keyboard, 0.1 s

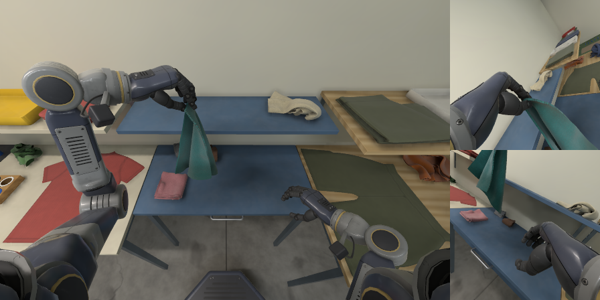R 216 540 230, -41 87 26, -32 -40 86, 40, tips 15 20 124, 21 74 126, 4 74 125, -12 75 121, -28 77 109. L -87 235 361, 48 82 32, -68 57 -45, 0, tips 16 -39 125, 22 -51 126, 8 -52 126, -13 -47 121, -28 -49 110. Base. Head 0 48. Camera 1566, 0 75 67, 100 0 0

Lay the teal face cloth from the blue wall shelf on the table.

R> a9 r5 w7 k2 q1 j3
